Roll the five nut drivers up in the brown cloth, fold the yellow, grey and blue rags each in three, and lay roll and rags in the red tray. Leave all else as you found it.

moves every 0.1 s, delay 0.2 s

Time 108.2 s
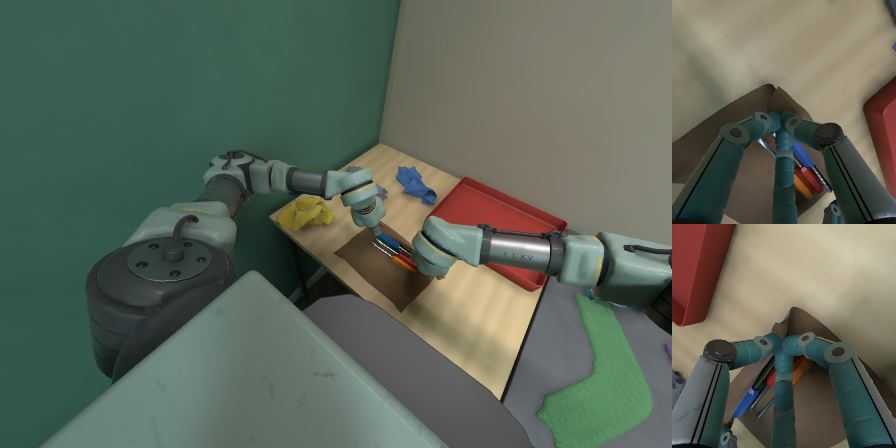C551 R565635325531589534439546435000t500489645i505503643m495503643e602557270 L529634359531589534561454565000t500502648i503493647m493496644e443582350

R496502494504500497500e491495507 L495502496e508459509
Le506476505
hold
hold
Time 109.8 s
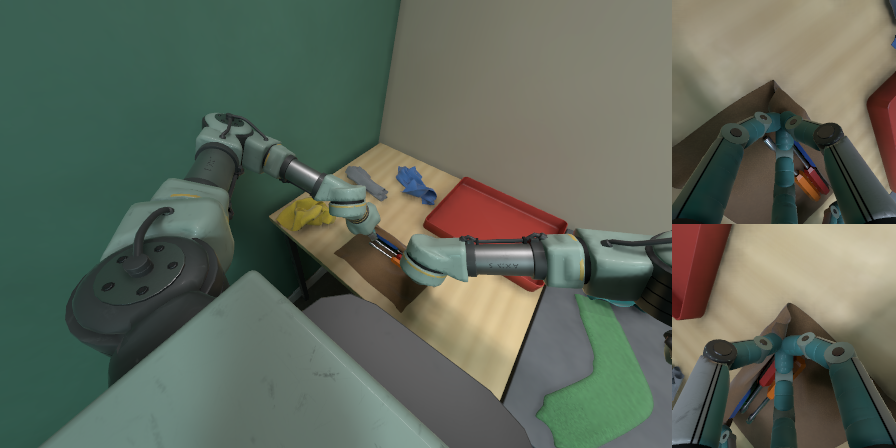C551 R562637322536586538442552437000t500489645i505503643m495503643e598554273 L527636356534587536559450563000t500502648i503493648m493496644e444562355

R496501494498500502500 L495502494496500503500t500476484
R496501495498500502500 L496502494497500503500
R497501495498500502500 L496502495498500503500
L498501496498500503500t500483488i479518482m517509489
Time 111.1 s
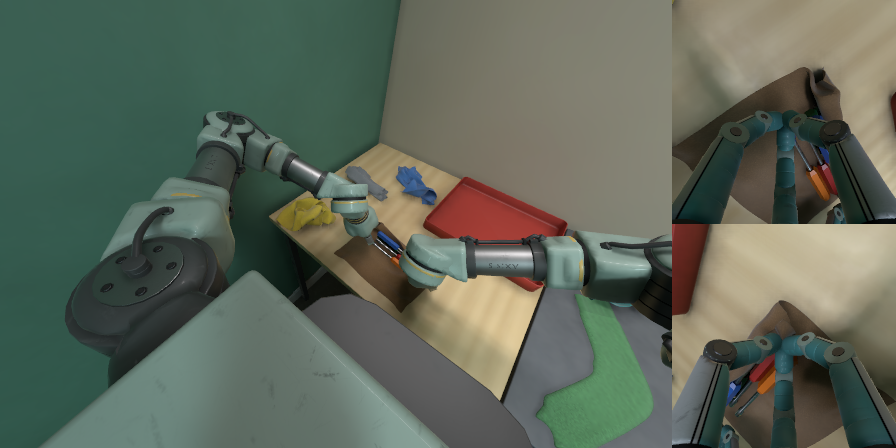C551 R560638320533588534440547435000t500489645i505503643m495503643e598555273 L524638354527591530563459567000t500506647i505495648m491496644e445562355

hold
Lt500497498
Li496503497
Lm502500500
Lt500497498
Ri482489486 Lt500498498
Rt500509494i490494492m510494492 Lt500503499i501500499m498498500
Rt500495499i505503500m495503500 Lt500514500i511494500m492494501
Rt500485502i517510504m483510504 Lt500520500i517490500m488492501
Rt500483503i519511505m481511505 Li516491501
Rt500488503i515509504 Li510495500m493496501
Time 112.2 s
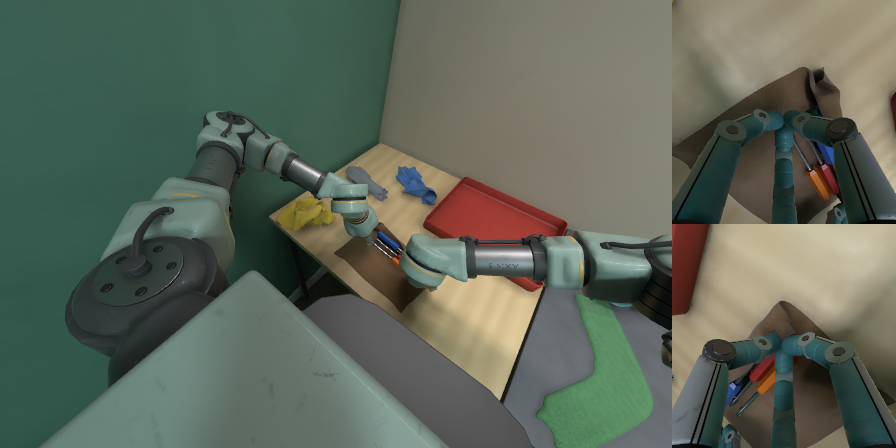C551 R560638320533588534440547435000t500488644i506503642m494503642e598555273 L524638354527591530563459567006t500510646i507494646m489493645e444562355

Ri507504501m493504501 Lt500502500
Ri502501500m498501500 Li501500500
Li500501500
Li500501500m500501500
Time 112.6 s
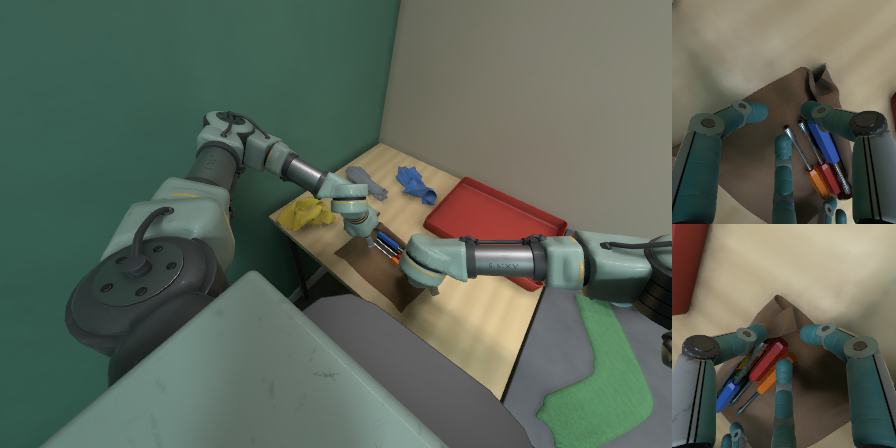C551 R560638320533588534440547435038t500473647i523513647m477513647e598555273 L524638354527591530563459567036t500527646i522486647m479487646e444562355

hold
Lt500499500
Li500501500
hold
L500498498
R501495499498500502500 L500495498499500501500
R501491499496500504500 L500490499497500503500
R503484500493500507500 L501483501494500506500
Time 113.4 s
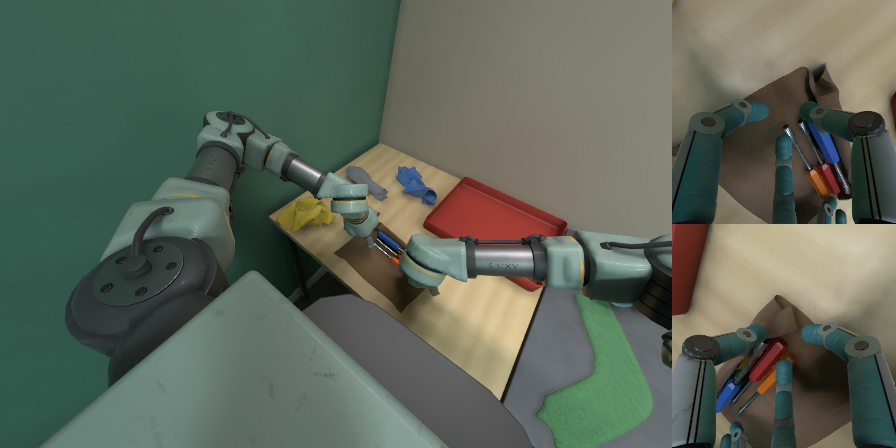C551 R560638320532588534440547435038t500472647i524514647m477513646e598555273 L524638353527591530563460567035t500525646i522487647m478487646e444562356

R505480500490500509500 L502479503492499508500
R511478503488500511500 L506478509490499509500
R515481507487500512500 L510481514489500510500
R520485510488500512500 L513485520489500510500
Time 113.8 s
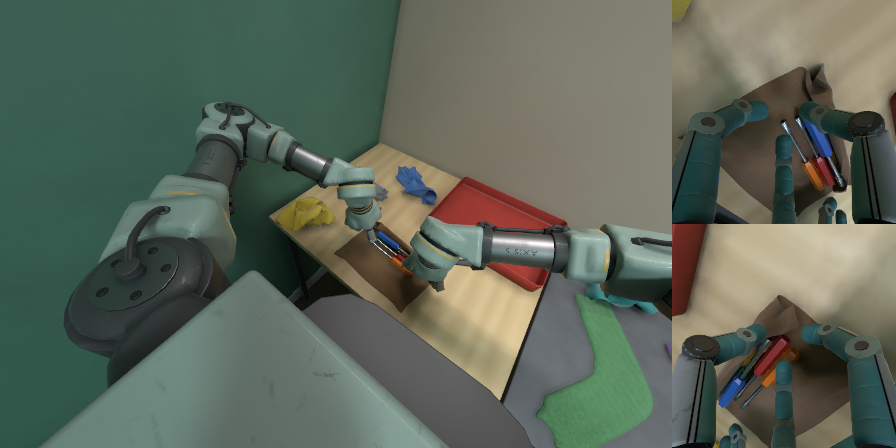C551 R561633320525594525436535431038t500472647i524514647m477513646e602553271 L524633354521595523565469570035t500525646i522487647m478487646e446558356

R521488512488500512500 L516487522490500510500
R522490511489500511500 L515489523491500510500
R520490511490500510500 L515490521491500509500
R516492508492500508500 L511492517493500507500
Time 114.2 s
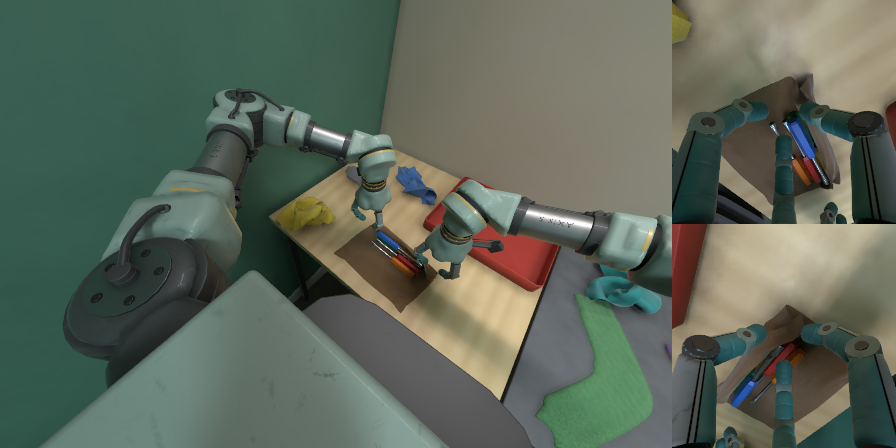C551 R567628324510599510433514428038t500472647i524514647m477513646e606551267 L528628361508599510567487573035t500525646i522487647m478487646e454552357

R511493505495500506500 L508494511495500505500
L503496505
hold
L500498499
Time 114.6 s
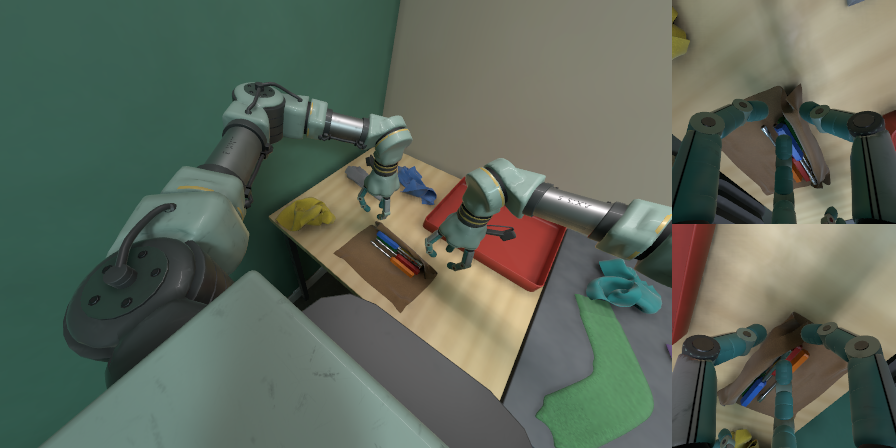C551 R572626327501600500432500427038t500472647i524514647m477513646e606551266 L532626367500600501568500573035t500525646i522487647m478487646e463550358

hold
hold
R500501501498500503500t500497500i503502500m497502500 L504501498497500502500t500505500i504498500m496498500
R499504503496500507500 L507503496494500503500t500506500i505497500m495497500
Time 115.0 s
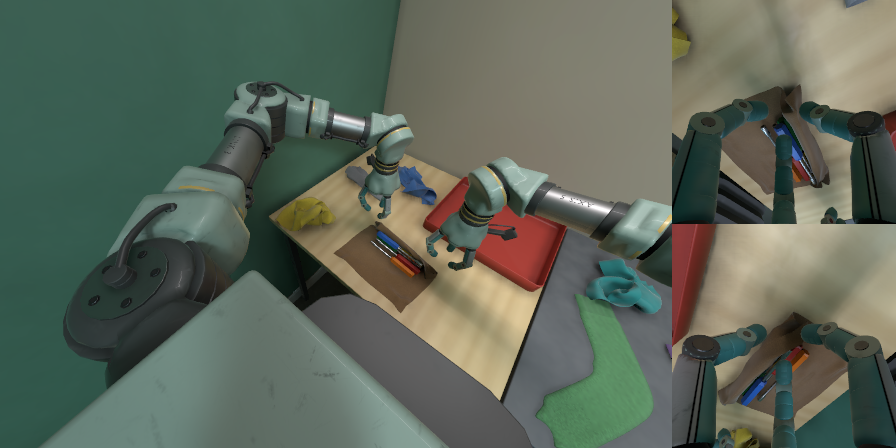C551 R573626327500600500432500427038t500472647i524514647m477513646e606551266 L532626368500600501568500573035t500525646i522487647m478487646e464550358

R497507506494500511500m497502500 L512506494490500506500
R497508507494500513500 L514507493488501507500
R496509508493499514500 L516508493487501508500
R496509508493499514500 L516509493486501507500
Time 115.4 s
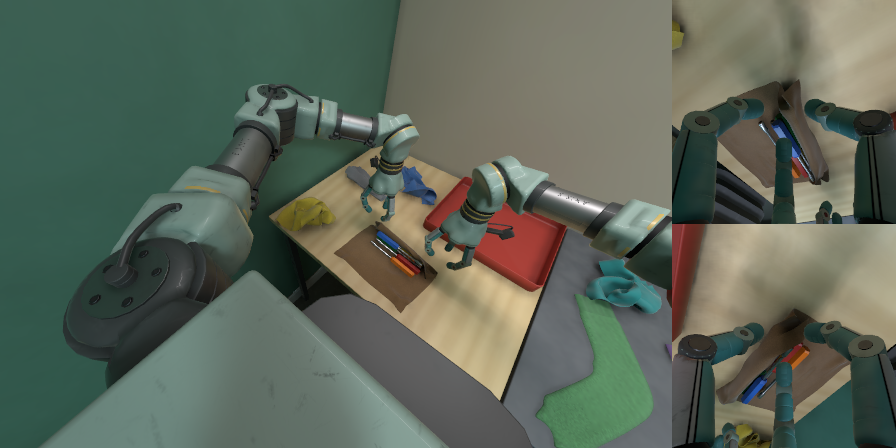C551 R572628328491599495432490427045t500470647i526515647m474515647e605553268 L535627366495600492568509573045t500531646i527485647m474485647e469550358

R496510507493499514500 L515510492486500508500
R495511506493499514500 L513511492486501508500
R495513503493499513500 L509512492487501508500
R496515501494499512500 L506514492488501507500
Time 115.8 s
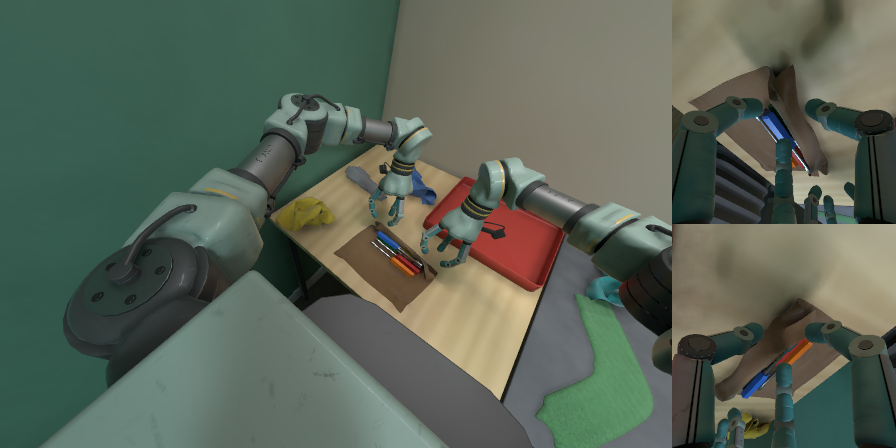C551 R570631331474595485436472428045t500470647i527515647m473516647e600559271 L540631364485596475567529569046t500531646i527484647m473485647e483554355

R497514499495499509500 L502514493490501506500
R497511499496499507500 L501511494492501504500
R497505498498499504500
hold
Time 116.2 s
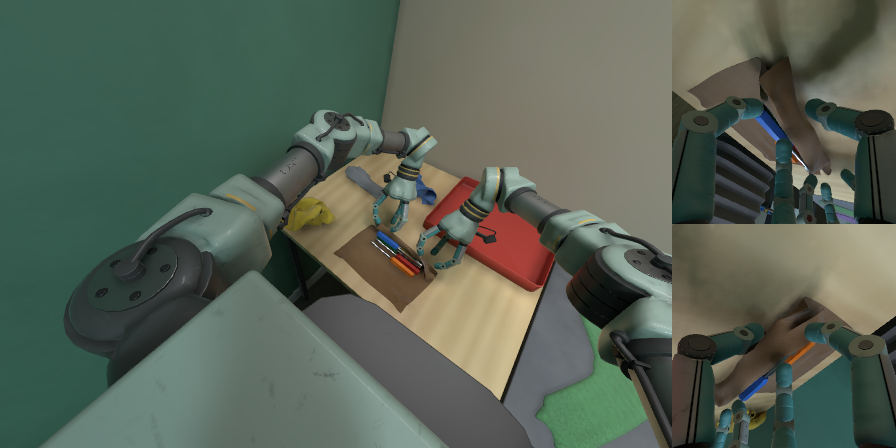C551 R568637332461589478442458430045t500470647i527515647m473516647e591566276 L542636361477589461565544562046t500531646i527484647m473485647e496560351

L499499497
hold
hold
hold
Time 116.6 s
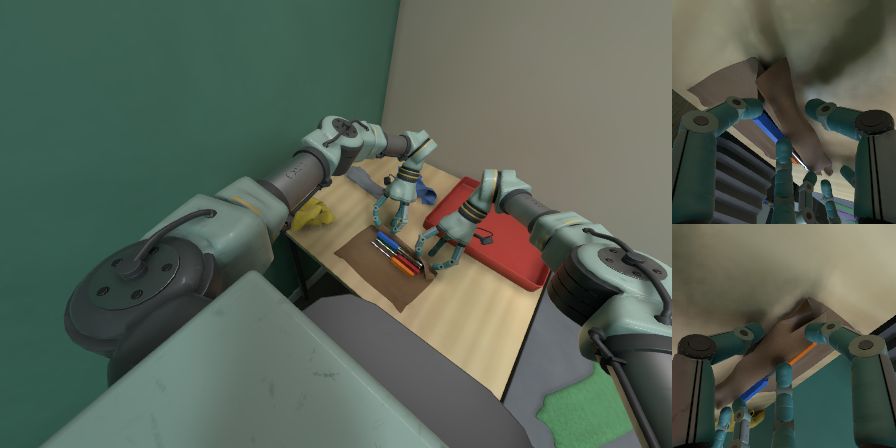C551 R568638332459588476444455430045t500470647i527515647m473516647e587568278 L542637361476588459564546561046t500531646i527484647m473485647e500562349

hold
R499498496
R499498495 L498498497
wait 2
R499498496
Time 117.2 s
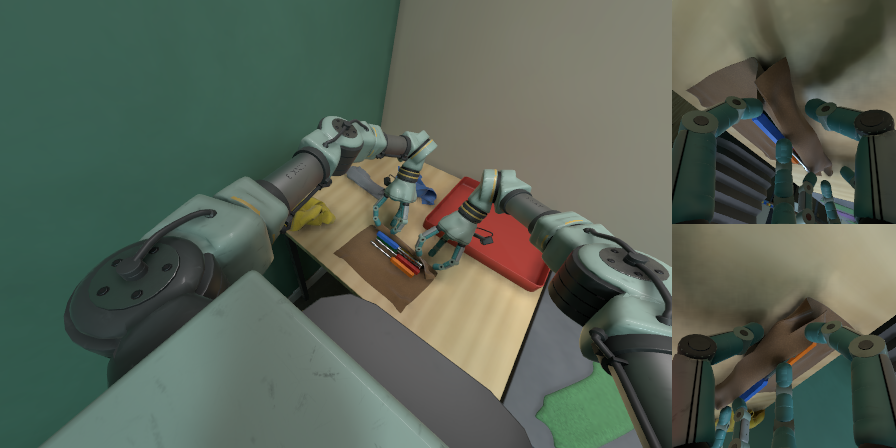C551 R568638332459588476444455430045t500470647i527515647m473516647e587568277 L542638361476588459564546561046t500531646i527484647m473485647e499562349

hold
hold
R498500496 L498500496
R496501496 L496502494
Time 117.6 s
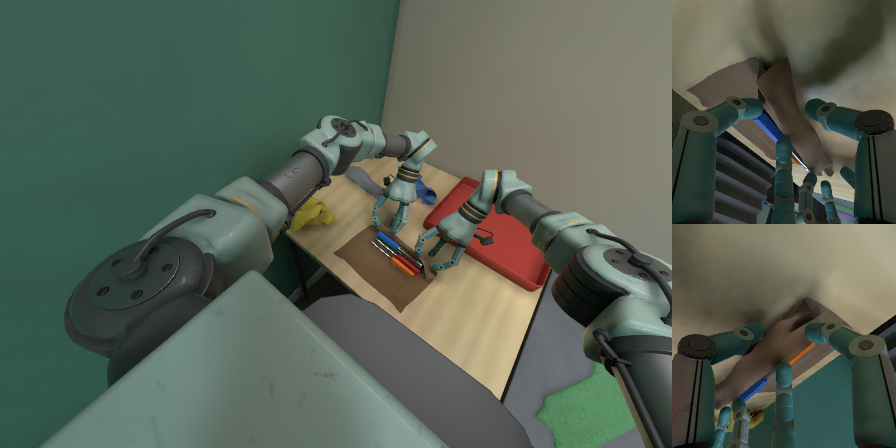C551 R567638332459588476444455430045t500470647i527515647m473516647e588568277 L542638361476588459564546561046t500531646i527484647m473485647e499562349

R493503496 L495504493
R493503496 L495504492
R493503496 L495504492
R494502495 L494503492
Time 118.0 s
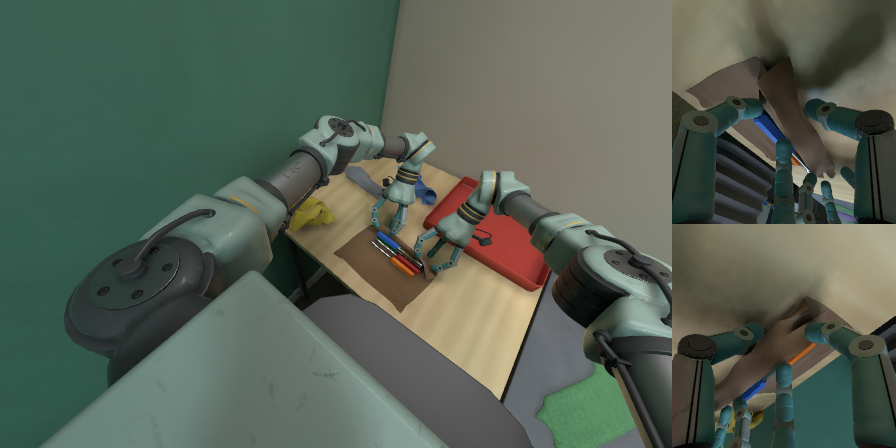C551 R566639332459588476444455430045t500470647i527515647m473516647e588568277 L541639360476588459564546561046t500531646i527484647m473485647e497562350

R494501494 L494501492
R494499493 L494500492
R495498493 L494498492
R495497493 L494497492
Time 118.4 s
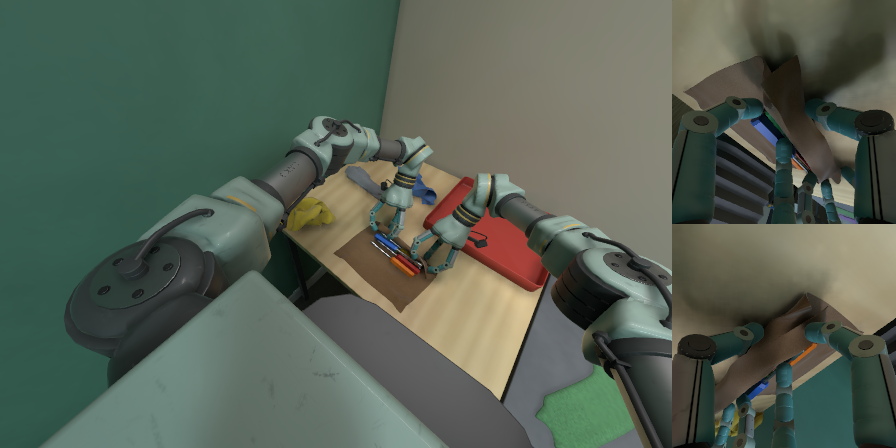C551 R564640331459588476444455430045t500470647i527515647m473516647e589569276 L539640358476588459564546561046t500531646i527484647m473485647e495563351

R496496494 L494495492
R496494494 L495493494
R497493495 L496492495
R497492495 L497491495
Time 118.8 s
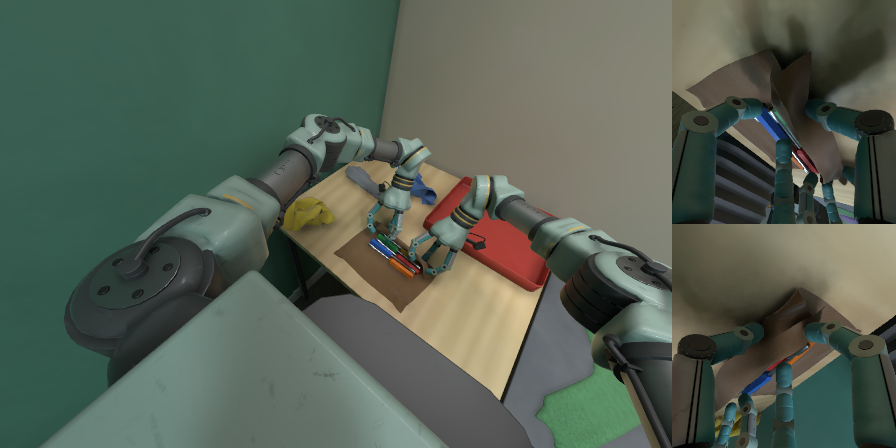C551 R562640330459588476444455430045t500470647i527515647m473516647e591569275 L537640355476588459564546561046t500531646i527484647m473485647e491562352

R497492494 L497491495
R497492494 L497491495
R496493494 L496491495
R496494494 L497492495
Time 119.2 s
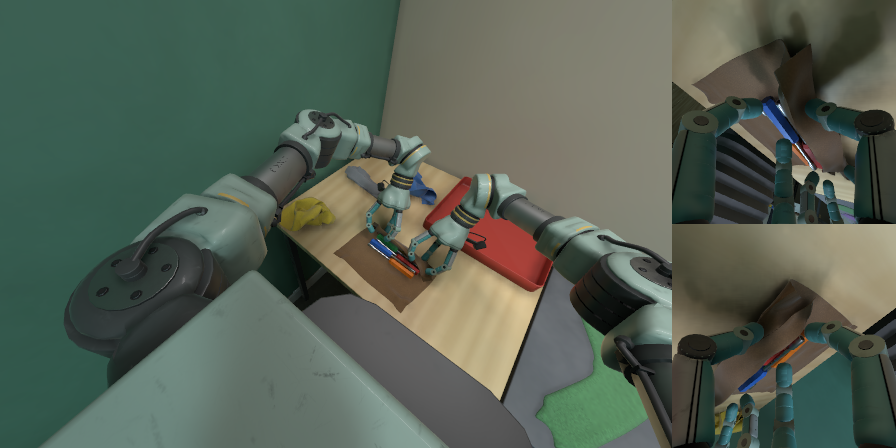C551 R561638329459588476444455430045t500470647i527515647m473516647e593568274 L536638354476588459564546561046t500531646i527484647m473485647e489560353

R497495495 L497494496
hold
hold
hold
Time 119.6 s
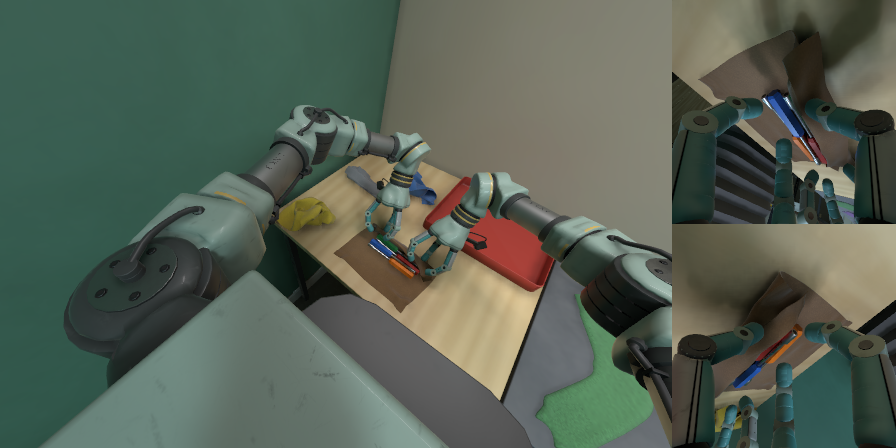C551 R560636327459588476444455430045t500470647i527515647m473516647e595567273 L535635353476588459564546561046t500531646i527484647m473485647e487559354

hold
hold
R500499498
R500499499
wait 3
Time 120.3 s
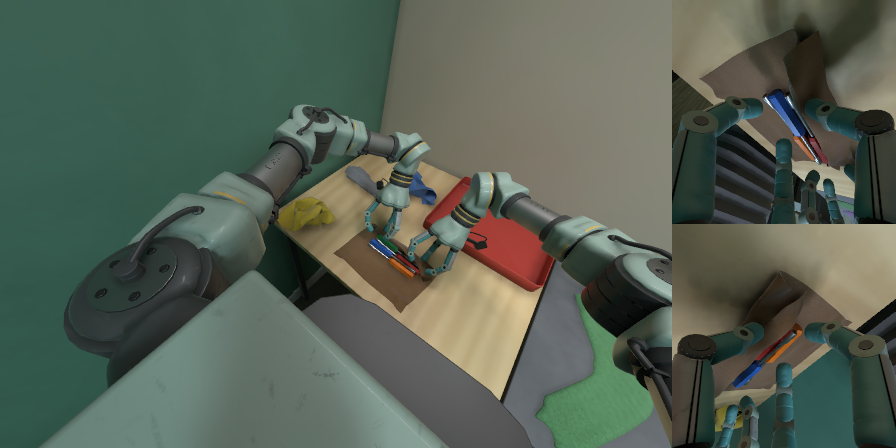C551 R560636327459588476444455430045t500470647i527515647m473516647e595567273 L535635353476588459564546561046t500531646i527484647m473485647e486558354

R501497494 L499498501
R502496491 L498498503
R504494488 L497498506
R504494487 L496498506
R503495487 L496499507
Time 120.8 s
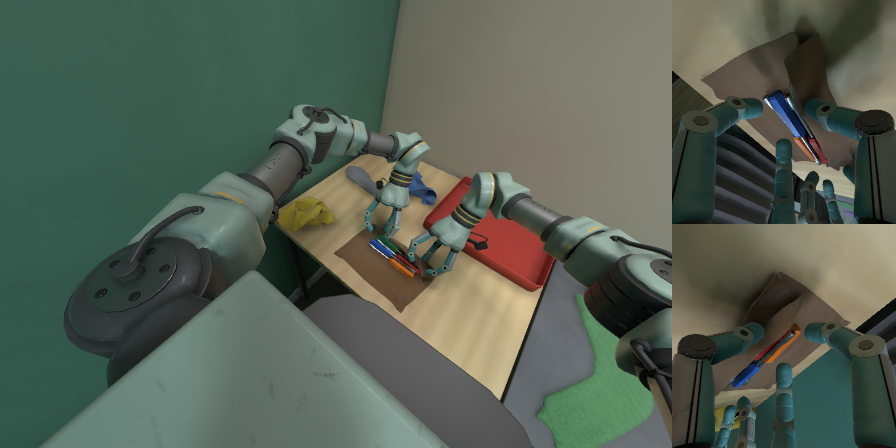C551 R561635326459588476444455430045t500470647i527515647m473516647e597566272 L535635354476588459564546561046t500531646i527484647m473485647e487558354

R503497486 L496500506
R502499486 L497501505
R502502486 L498502504
R500504487 L499503503
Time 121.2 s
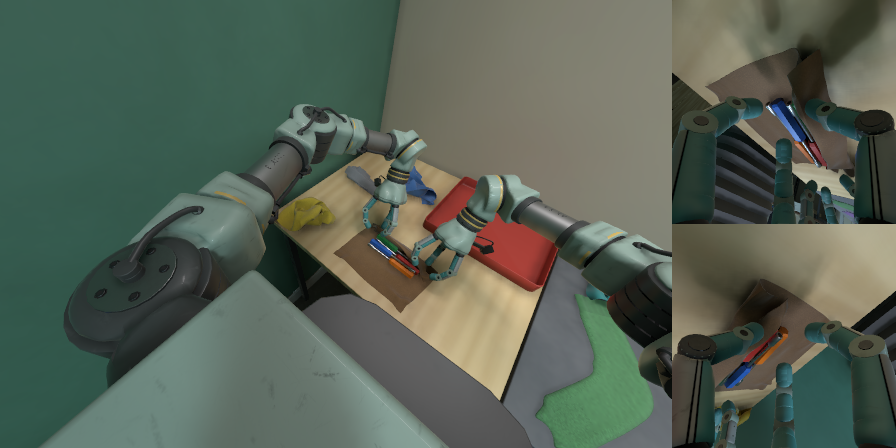C551 R562634323459588476444455430045t500470647i527515647m473516647e601566269 L533635357476588459564546561046t500531646i527484647m473485647e486558354

R500505489 L499504502
R500506492 L499505501
R500507495 L499505500
R500508497 L499505499
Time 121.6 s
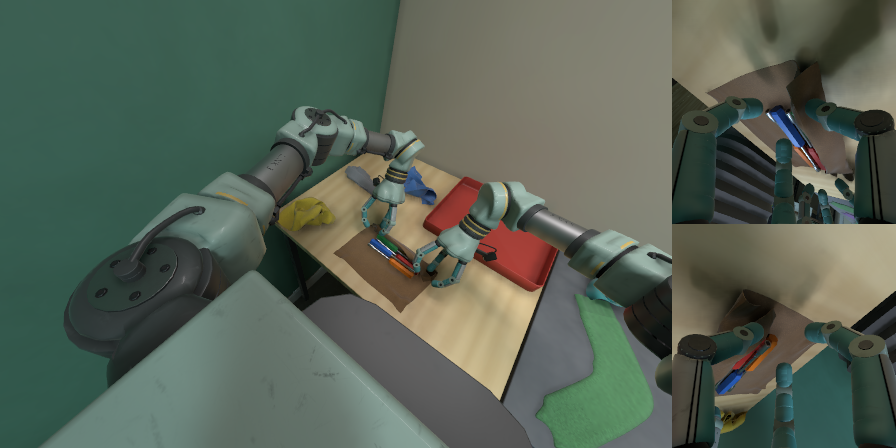C551 R562636318459588476444455430045t500470647i527515647m473516647e605567266 L533637359476588459564546561046t500531646i527484647m473485647e487559354

R500508498 L499505498
R500507498 L500505498
R500506498 L500504498
L500502498
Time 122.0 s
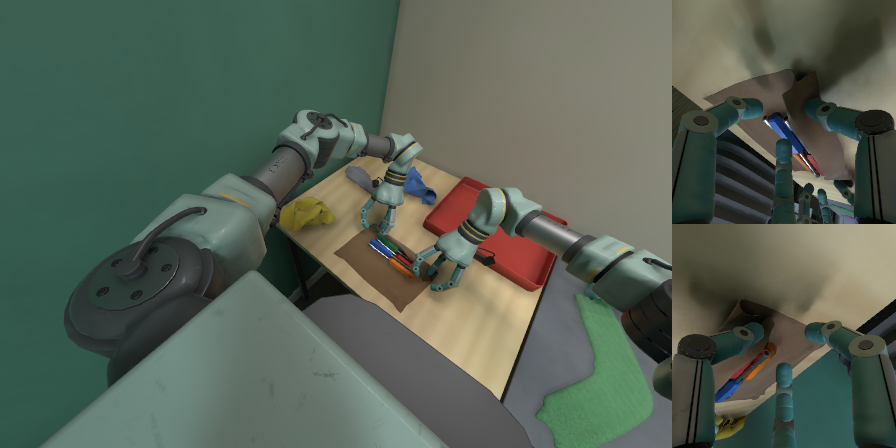C551 R562639318459588476444455430045t500470647i527515647m473516647e605569265 L533639359476588459564546561046t500531646i527484647m473485647e488561353

R500501498
Rt500499500 Lt500500501
Rt500498500
hold
hold
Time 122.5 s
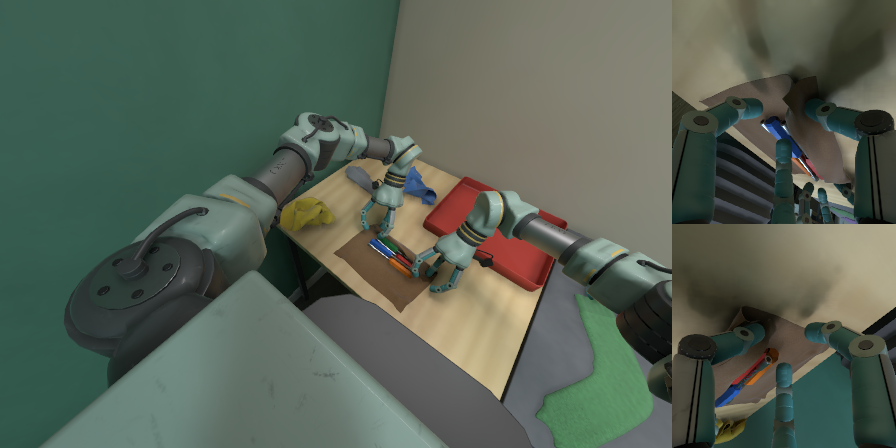C551 R562640318459588476444455430045t500470647i527515647m473516647e605570265 L533641359476588459564546561046t500531646i527484647m473485647e488562353

R502500501 L501499500
R505501503 L503499503
R508501507t500497500 L505498505t500502500
R510500508 L506498506
R510500510t500495501 L507498507
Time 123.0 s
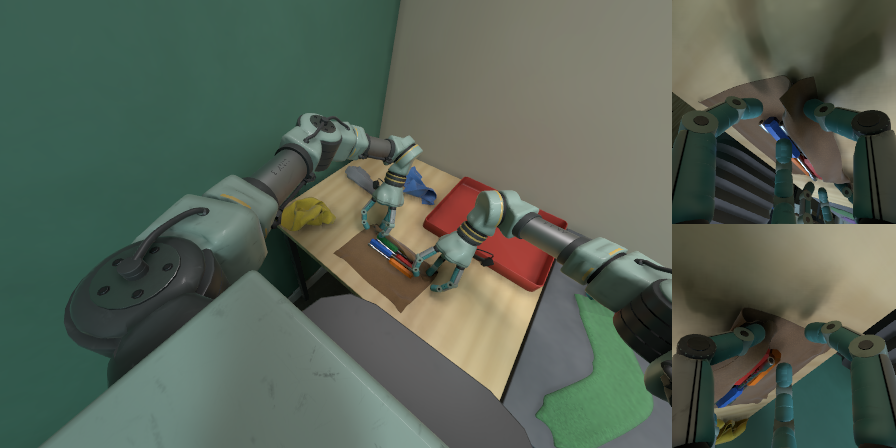C551 R564641319459588476444455430044t500471646i527515647m473516647e604570266 L534641360476588459565546561045t500530647i527484647m473485647e489562353

R511500510t500495502 L507499507
R511500510t500494502 L507499507501500500500
R511500510501500498500 L507499506502500500500
R510500510502500496500t500493502 L506499506504500499500
